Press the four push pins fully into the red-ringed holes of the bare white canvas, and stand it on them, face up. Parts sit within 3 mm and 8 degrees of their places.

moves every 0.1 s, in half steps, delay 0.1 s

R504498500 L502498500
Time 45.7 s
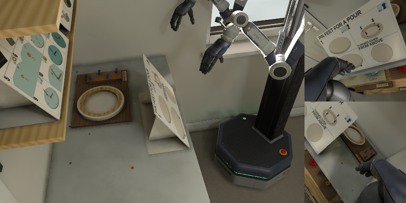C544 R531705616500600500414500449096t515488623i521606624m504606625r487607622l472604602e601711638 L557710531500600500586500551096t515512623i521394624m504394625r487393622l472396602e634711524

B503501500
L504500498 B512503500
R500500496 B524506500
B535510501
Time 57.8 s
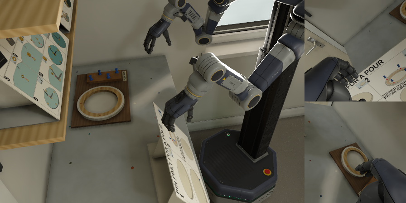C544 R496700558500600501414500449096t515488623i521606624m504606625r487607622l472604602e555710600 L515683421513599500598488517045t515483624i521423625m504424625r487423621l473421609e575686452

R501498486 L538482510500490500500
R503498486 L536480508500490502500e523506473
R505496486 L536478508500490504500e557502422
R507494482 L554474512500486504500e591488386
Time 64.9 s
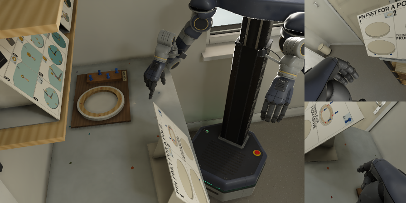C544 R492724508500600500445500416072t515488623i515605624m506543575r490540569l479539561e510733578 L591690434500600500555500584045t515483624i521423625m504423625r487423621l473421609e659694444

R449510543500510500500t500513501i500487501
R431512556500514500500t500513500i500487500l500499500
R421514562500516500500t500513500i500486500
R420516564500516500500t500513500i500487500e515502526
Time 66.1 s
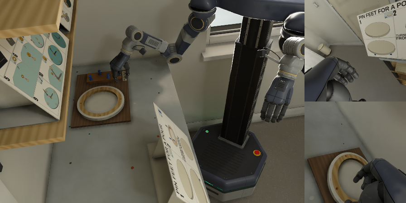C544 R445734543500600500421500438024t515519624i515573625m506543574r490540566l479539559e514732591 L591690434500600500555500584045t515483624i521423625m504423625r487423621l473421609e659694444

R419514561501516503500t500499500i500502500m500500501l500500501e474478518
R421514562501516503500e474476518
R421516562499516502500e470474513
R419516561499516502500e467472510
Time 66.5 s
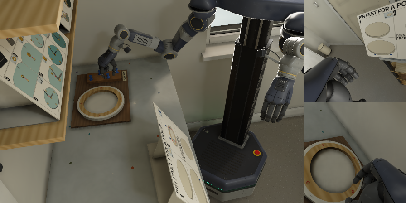C544 R426738556500600500415500448020t515522624i516571625m506543574r490541566l478539560e508727595 L591690434500600500555500584045t515483624i521423625m504423625r487423621l473421609e659694444

R419516561502518501500e464468508
R422514560502516501500
R422514560501516503500
R424518557501516503500
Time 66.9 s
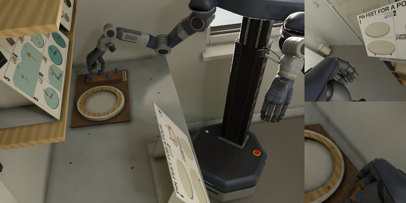C544 R408741569501600500409501459021t515522624i516572625m506543575r490541566l478539560e500720596 L591690434500600500555500584045t515483624i521423625m504423625r487423621l473421609e659694444

R439524546499514502500
R465534527
R487532511501502503500
R497516501
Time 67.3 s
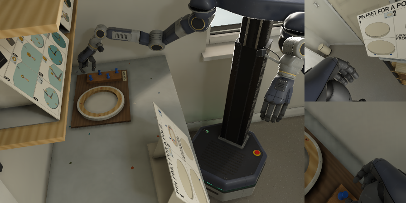C544 R395747579501600499405501468021t515521624i516572625m506543575r490541566l478539560e493713595 L591690434500600500555500584045t515483624i521423625m504423625r487423621l473421609e659694444

hold
hold
hold
hold
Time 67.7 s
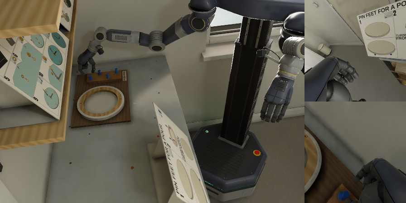C544 R394750579500600500405500468021t515521624i516572625m506543575r490541566l478539560e494714595 L591690434500600500555500584045t515483624i521423625m504423625r487423621l473421609e659694444

hold
R504498497
hold
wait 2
R504508505500502500500t500504500i500497500
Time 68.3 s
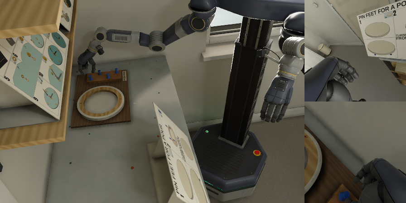C544 R394750579500600500405500468021t515521624i516572625m506543575r490541566l478539560e494714595 L591690434500600500555500584045t515483624i521423625m504423625r487423621l473421609e659694444

R508518507
R506526506t500504500
R503530504t500503500i499497500
R502528501t500503500
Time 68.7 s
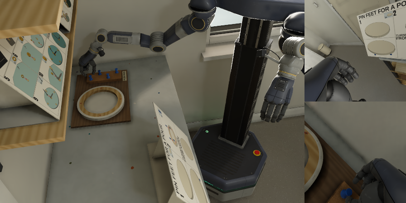C544 R395754580500600500405500469016t515525624i516570625m506543575r490541566l478539560e495716594 L591690434500600500555500584045t515483624i521423625m504423625r487423621l473421609e659694444

R503522499t500503500i500497500
R503512499t500503500i500496500
Rt500503500
Rt500503500i500496500
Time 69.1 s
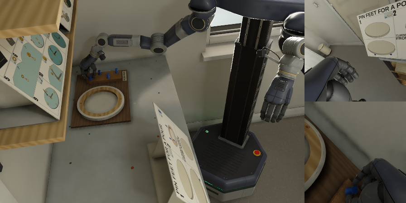C544 R395759580500600500405500468011t515529624i515566625m506543575r490541566l478539560e496717593 L591690434500600500555500584045t515483624i521423625m504423625r487423621l473421609e659694444

Rt499503500i500496500
Rt499503500i500496500
Rt499503500i500496500
Rt500503500i500496500
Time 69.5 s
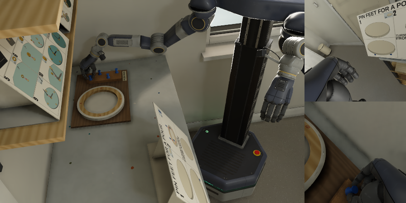C544 R395759580500600500405500468005t515532624i515562625m506543575r490541566l478539560e496717593 L591690434500600500555500584045t515483624i521423625m504423625r487423621l473421609e659694444

Rt500499500i500496500
Ri500496500
Ri500495500
Ri501495500
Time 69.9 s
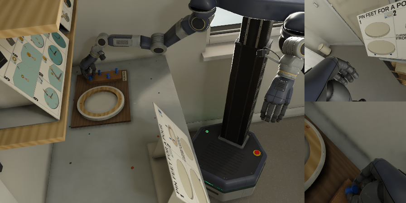C544 R395759580500600500405500468003t515532624i516557626m506543575r490541566l478539560e496717593 L591690434500600500555500584045t515483624i521423625m504423625r487423621l473421609e659694444

R502486501t500502500i500498499
R502472501t501507499i501495498m500500498r500500499l501500498
R502454501t501510497i501493497m500500497r500500497l501500497e493486512
R503442495m500500497
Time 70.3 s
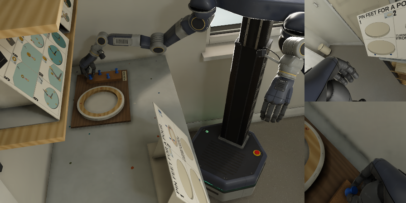C544 R395756580500600500405500468002t515532624i516555625m506543574r490541566l479539560e495716594 L591690434500600500555500584045t515483624i521423625m504423625r487423621l473421609e659694444

R497446467t501509498i501491497m500500497r500500497l501500497
R493460437m500500497r500500497
R491478416m500500497l500500498
R490490408m500500497r500500497l500500498
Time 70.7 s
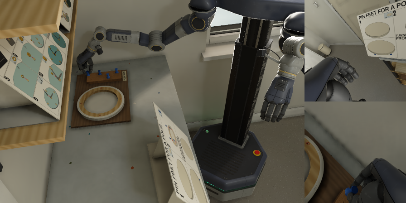C544 R394746573500600500405500469001t515533624i516555625m506543570r490540562l479539556e492713593 L591690434500600500555500584045t515483624i521423625m504423625r487423621l473421609e659694444

R490496406
R490496406m500500497r500501497l500501498
R490496406e474480459
R490498406m500500497l500501498
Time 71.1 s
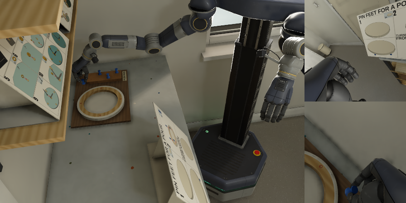C544 R391745552500600500405500468001t515533624i516555625m506544567r490540559l479540553e488711584 L591690434500600500555500584045t515483624i521423625m504423625r487423621l473421609e659694444

R491502411m500500497r499501498
R493508421500500500500
R496522452m500501498r500501499l500501499
R500534484
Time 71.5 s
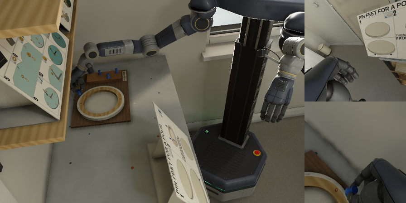C544 R389746533500600500405501468001t515533624i516555625m506544564r490542556l478541552e483707574 L591690434500600500555500584045t515483624i521423625m504423625r487423621l473421609e659694444

R503526499
hold
hold
hold
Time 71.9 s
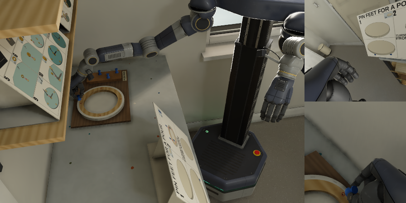C544 R389751530500600500405500469002t515533624i516555625m506545563r490542556l478541551e483708572 L591690434500600500555500584045t515483624i521423625m504423625r487423621l473421609e659694444

R502508501496500503500
R503516504494500503500
R503518504495500502500
R501514503
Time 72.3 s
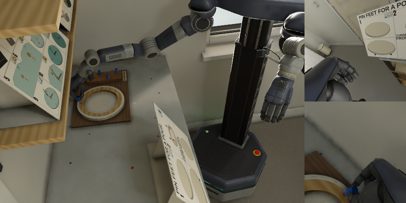C544 R389753530499600498405499469002t515533624i516555625m506545563r490542556l478541551e485710573 L591690434500600500555500584045t515483624i521423625m504423625r487423621l473421609e659694444

R502514501
R503512499
R504516500
R505522503
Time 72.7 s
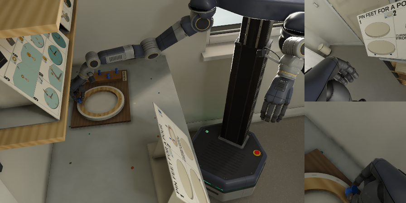C544 R388756530499600497405498468002t515533624i516555625m506545563r490542556l478541551e485710572 L591690434500600500555500584045t515483624i521423625m504423625r487423621l473421609e659694444

R505526503
R505532503
R505534503
R506538501
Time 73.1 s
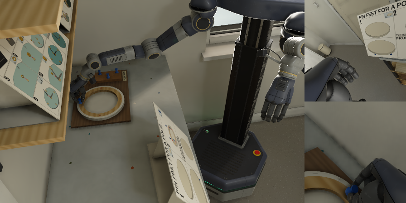C544 R388758530498600496405497468001t514533624i516554625m506545563r490542556l478541551e486711572 L591690434500600500555500584045t515483624i521423625m504423625r487423621l473421609e659694444

R506538501
R507532504t502507498i501493498r499501500
Rm500500501r499501501l500500501
hold
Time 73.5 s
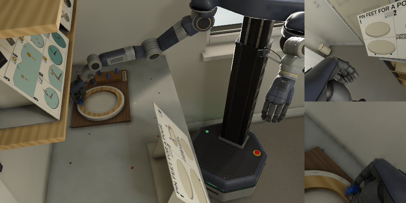C544 R389759530497600496405496468001t514533624i516555625m506545563r490542556l478541551e486711571 L592690434500600500555500584045t515483624i521423625m504423625r487423621l473421609e659694444

R505528503t501505499i501495498r500500501
R504514502t500502500i500498500r500500499
R504500502t500499500i500501500m500500499l500500499
R502494501t501498500i500502500r500500499
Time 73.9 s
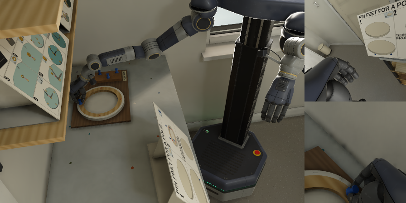C544 R389759530498600497405497468003t513533624i516555626m506545563r490543557l478541552e485711571 L591690434500600500555500584045t515483624i521423625m504423625r487423621l473421609e659694444

R502494501t501497500i500503500
R504490502t500496500i499505500
R504484502t501488500i499515500m500498503r500498503l501498503
R504466502t501490500i499514500m500499507r500498506l501497504
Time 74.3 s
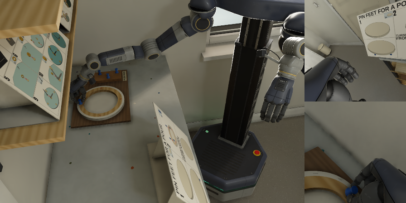C544 R389758530499600497405498468009t514529624i516559626m506545563r490543556l478541551e485711572 L591690434500600500555500584045t515483624i521423625m504423625r487423621l473421609e659694444

R504444505t501495500m500499505r500500505l501499505
R510438528m500500503r500500503l501500503e498492529
R518446555m500500502r500500502l501500502e506502544
R525470580m500500506r500500502l500500502e518514551
